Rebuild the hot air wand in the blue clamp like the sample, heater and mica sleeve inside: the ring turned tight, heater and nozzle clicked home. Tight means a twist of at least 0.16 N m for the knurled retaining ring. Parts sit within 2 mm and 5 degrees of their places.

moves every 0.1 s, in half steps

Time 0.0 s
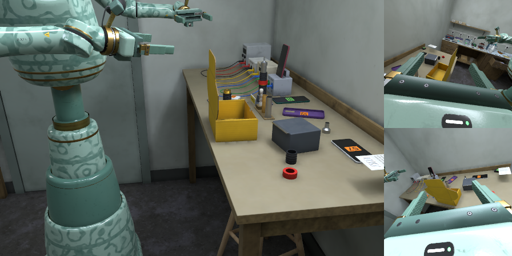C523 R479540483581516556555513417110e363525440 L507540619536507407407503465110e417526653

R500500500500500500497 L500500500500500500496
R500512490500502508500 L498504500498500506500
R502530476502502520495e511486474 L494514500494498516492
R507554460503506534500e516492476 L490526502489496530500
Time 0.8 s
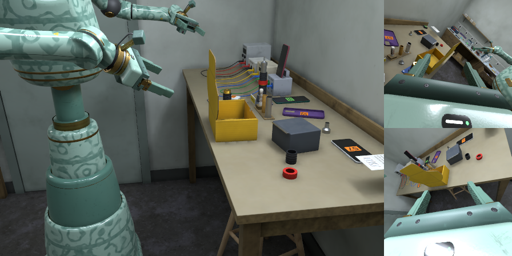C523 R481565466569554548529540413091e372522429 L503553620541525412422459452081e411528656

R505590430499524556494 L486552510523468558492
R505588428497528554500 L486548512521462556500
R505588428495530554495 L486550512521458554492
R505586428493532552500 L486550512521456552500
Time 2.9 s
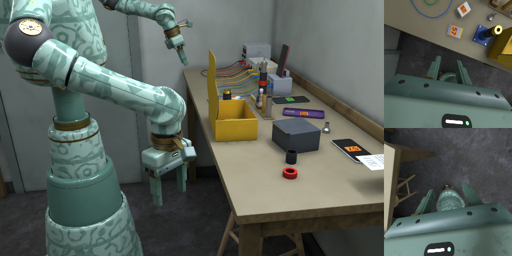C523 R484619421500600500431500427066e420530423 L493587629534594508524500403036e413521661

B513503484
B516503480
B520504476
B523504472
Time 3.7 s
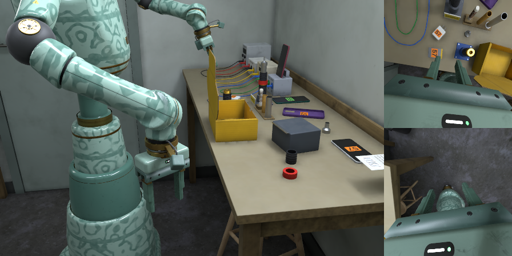C523 R481619415500600500420500440066e419530427 L527588617534594502506500400036e451521663

B532505462
B532505461
B531506462
B530506464
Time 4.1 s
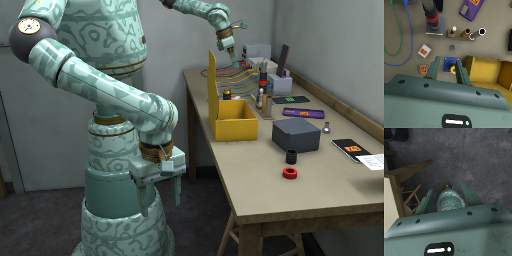C523 R479619410500600500413500450066e418530430 L548588606534594498494500400036e478521660

B529505466
B527505468
B524504471
B520503475
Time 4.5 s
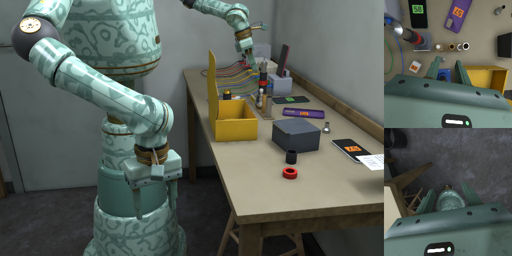C523 R477619407500600500409500459066e418530432 L565588595534594495485500401036e501521656

B517503480
B513503484
B509502489
B505501494
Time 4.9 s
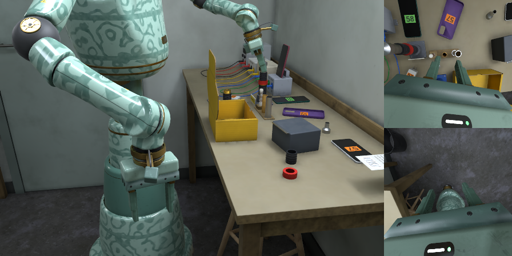C523 R476619406500600500407500463066e418530433 L572588590534594493481500402036e512521652

hold
hold
hold
hold
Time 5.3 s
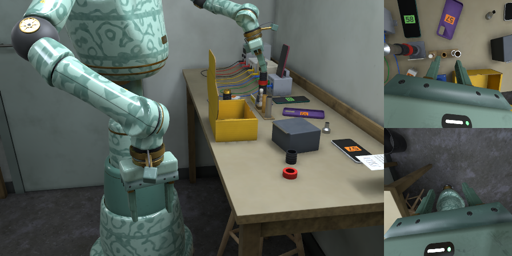C523 R476619406500600500407500463066e418530434 L571588590534594493481500402036e513521652

hold
hold
hold
L504510523501496502500
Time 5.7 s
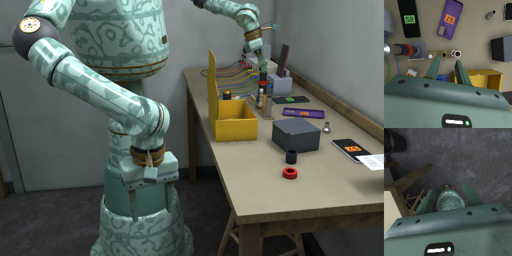C523 R476619406500600500407500463066e418530434 L571588590534594493481500402036e513521652

L510526546500494504500
L515546563500490504500
L517562567500488504500
L511564543500490504500
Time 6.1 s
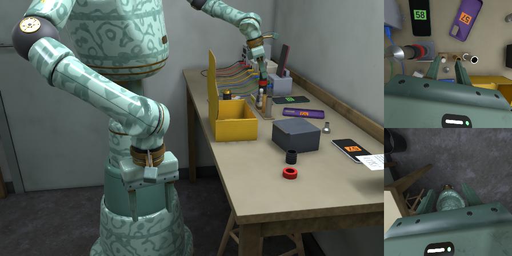C523 R476619406500600500407500463066e418530434 L575599603530595496488500401036e510523654

L501554517502492504500
L500532504501494502500
L500510500
hold
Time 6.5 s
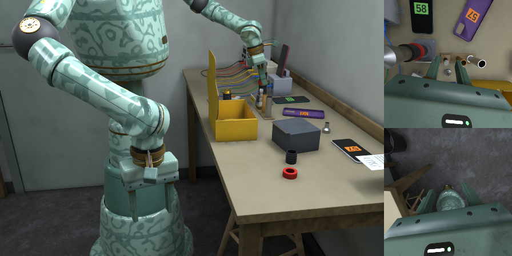C523 R476619406500600500407500463066e418530434 L575605604529596497492499400036e509526652

L498500501
hold
hold
L498522501
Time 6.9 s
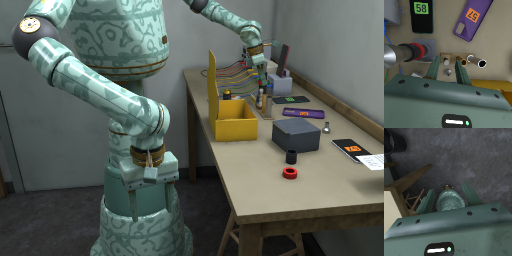C523 R476619406500600500407500463066e418530434 L575606604529596497492500400036e509526652

L496546502502500499500
L497556499
L500554500
L498542501
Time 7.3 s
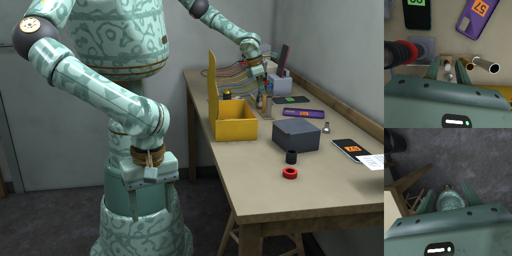C523 R476619406500600500407500463066e418530434 L575618604529596498492500400036e508531646

L498528501
L500518500
L500510500
L500504500
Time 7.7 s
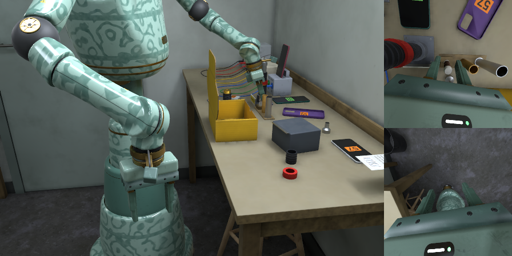C523 R476619406500600500407500463066e418530434 L575622604529596498492500400036e508533644

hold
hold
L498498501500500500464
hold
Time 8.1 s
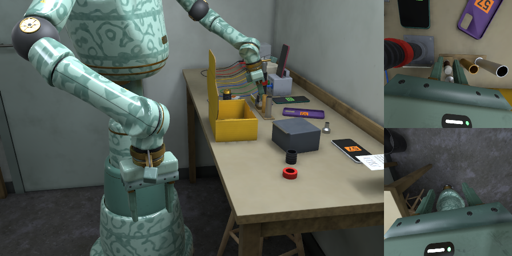C523 R476619406500600500407500463066e418530434 L575621604529596498492500400015e508533644

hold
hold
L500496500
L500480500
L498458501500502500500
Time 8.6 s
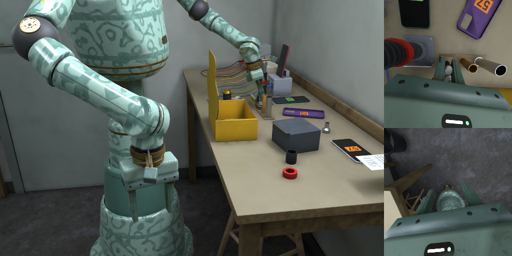C523 R476619406500600500407500463066e418530434 L575620604530596498492500400015e508533645

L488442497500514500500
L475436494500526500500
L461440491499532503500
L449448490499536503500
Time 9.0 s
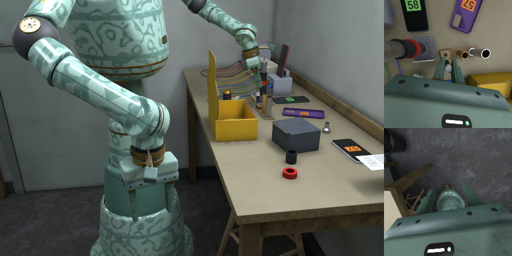C523 R476619406500600500407500463066e418530434 L569607603529596493475501403015e507526655

L445454490498538501500
L442458489500538500500
L437460487501538502500
L437464487499538503500
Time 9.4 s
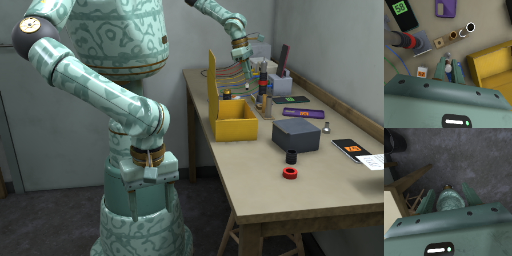C523 R476619406500600500407500463066e418530434 L557597601526596486449501414015e503519664

L435468488499538503500
L431474487500538500500
L431484487500538500500
L433498488499536503500
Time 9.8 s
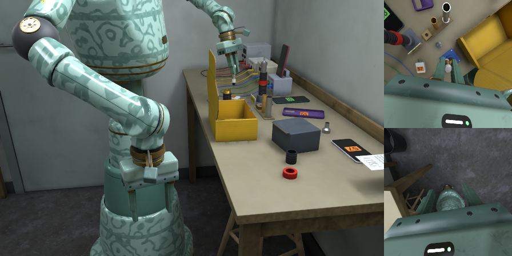C523 R476619406500600500407500463066e418530434 L542592598521596479427501432015e499514670

L457514491499526503500
L481526497500514500500
L496520500500506500500
hold
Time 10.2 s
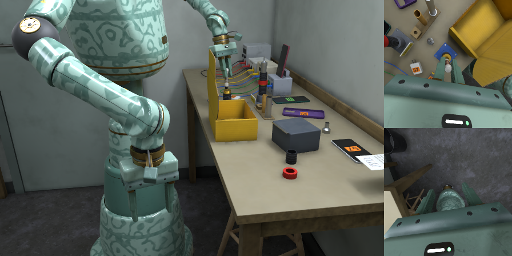C523 R476619406500600500407500463066e418530434 L536595597517596477418500442015e498514671

L500500500
hold
hold
L503496497
L506492493498500501500
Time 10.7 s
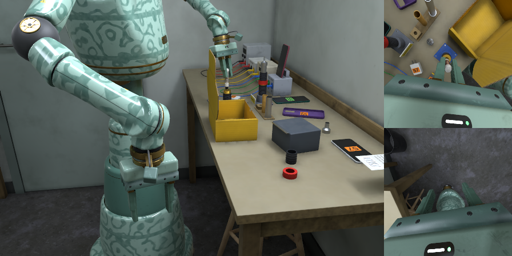C523 R476619406500600500407500463066e418530434 L536595597517596476418500443015e498515670

L504496494
L502502499
L500508500
L500510500
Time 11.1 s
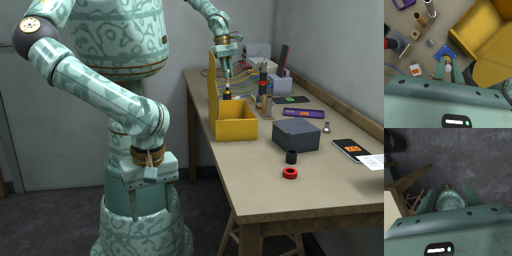C523 R476619406500600500407500463066e418530434 L537596596516596476418499443015e498515670

L500510500
L500510500
L500512500
L500512500
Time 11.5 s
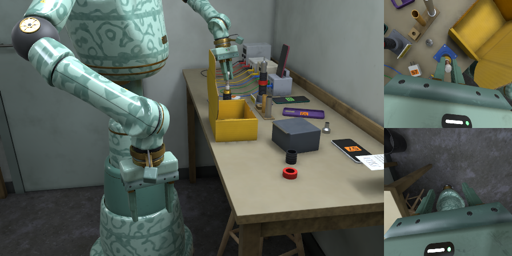C523 R476619406500600500407500463066e418530434 L537599596516596476418499443015e498516669

L499512498
L499516498
L501524497
L503528497
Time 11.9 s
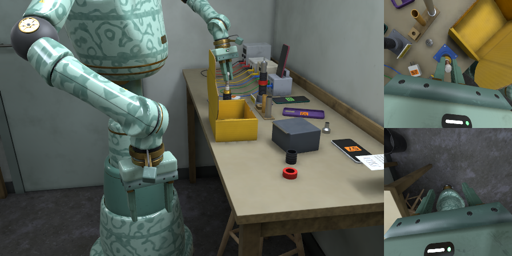C523 R475619406500600500407500463066e418530434 L537599596517596476418500443015e498517669

hold
hold
hold
hold
L502518499
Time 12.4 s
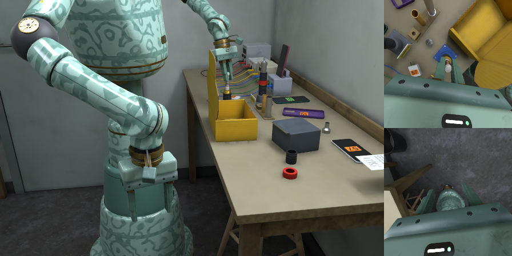C523 R475619406500600500407500463066e418530434 L537599596517596476418500443015e498517669

L500506500
L500500500
L500496500
L500494500
hold
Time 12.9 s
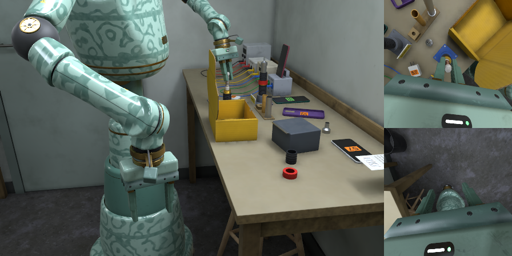C523 R476619406500600500407500463066e418530433 L537599596517596476418500443015e498517669

hold
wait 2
L500494500501500502520
hold
hold
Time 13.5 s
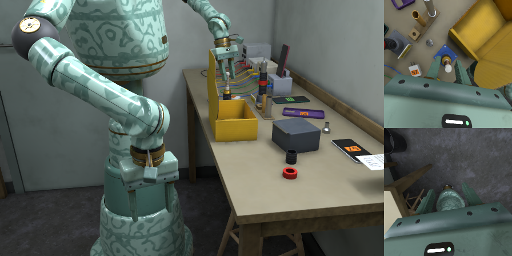C523 R476619406500600500407500463066e418530433 L537598596516596476418500443035e498516669

hold
L498492501500500500500
L498472501
L500450500500498500500
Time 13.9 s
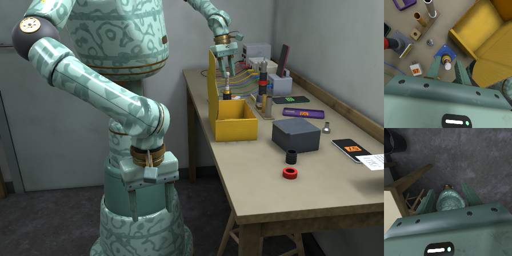C523 R476619406500600500407500463066e418530434 L537594596516596476418500442035e498515670

L504428498500494500500
L524434496499490498500
L556466492497486499500e526490489
L575506491497482499500
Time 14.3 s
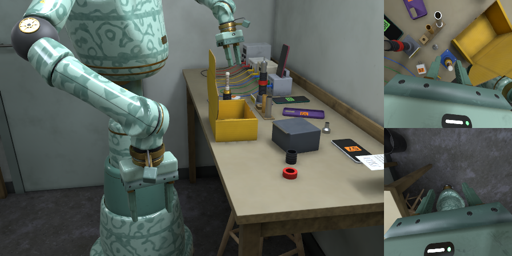C523 R475619406500600500407500463066e418530433 L545583595520595476424500435035e501510671

L580538488499482498500
L576558488498482496503
L572566490498482496500
L570568490498482496500
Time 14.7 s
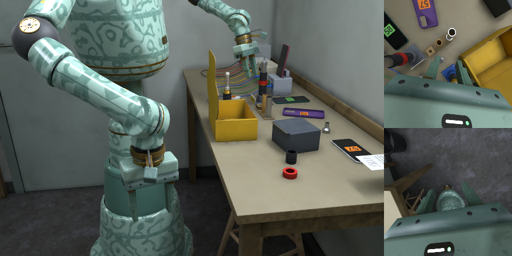C523 R476619406500600500407500463066e418530433 L562596592524595478433500425038e507519661

L570568490498482496500
L564560491498484496500
L552544494498486496500
L533528496501490497500
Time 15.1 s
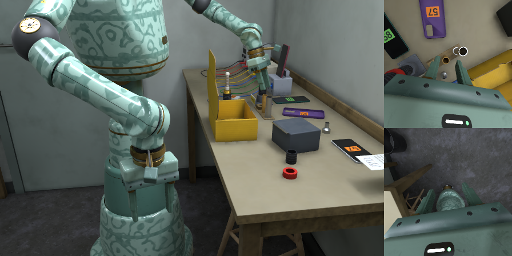C523 R476619406500600500407500463066e418530433 L575607591527594480442499418038e511526649

L515512500
L504504500
hold
hold
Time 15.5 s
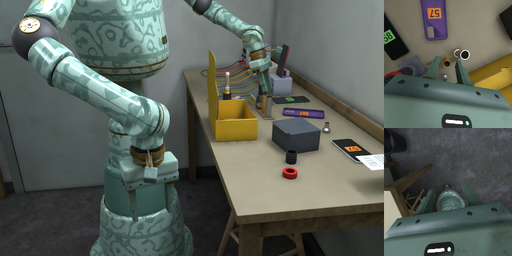C523 R476619406500600500407500463066e418530433 L576608590528594481443500418038e512527646

hold
L499522498
L498546496
L498556496498500501500
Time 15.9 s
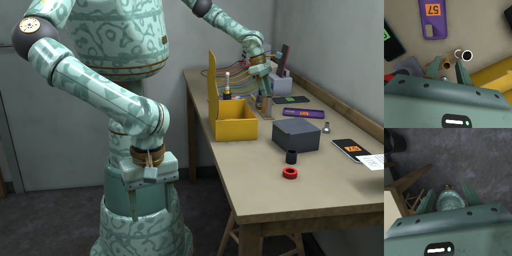C523 R476619406500600500407500463066e418530433 L576615590528594481443500418038e512530644

L500554500
L501542502
L498530501
L498520501
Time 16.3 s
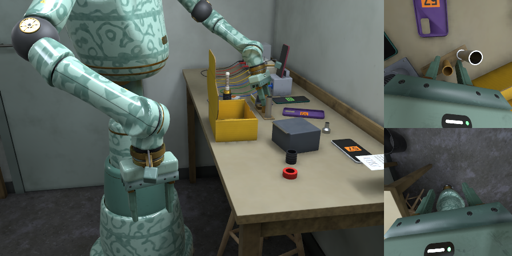C523 R476619406500600500407500463066e418530433 L576624590528594480443499418038e511534638

L500510500
L500504500
hold
hold
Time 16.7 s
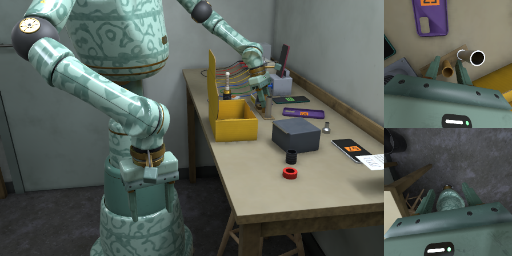C523 R476619406500600500407500463066e418530433 L576625590528594480443499418038e511535637

L498498501499500498478
hold
hold
hold
L500496500
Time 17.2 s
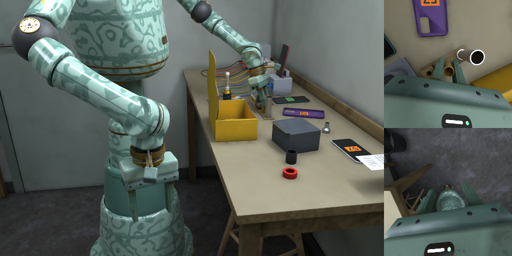C523 R476619406500600500407500463066e418530433 L576625590528594480443500418020e510535637

L500478500
L498456501500502500500
L484430503501508502500
L465412505501514502500
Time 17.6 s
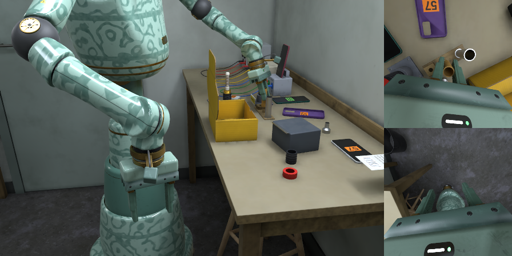C523 R476619406500600500407500463066e418530433 L574615590528594480441500419020e511531644

L449406508500520500500
L439408510498522501500
L431412511499524503500
L428414510501524502500
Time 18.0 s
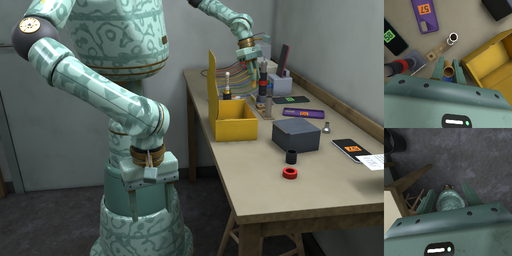C523 R476619406500600500407500463066e418530433 L562595592525594475429500430020e507519660

L424418512501524502500
L421424514499522503500
L413436515499522503500
L412454513498522501500
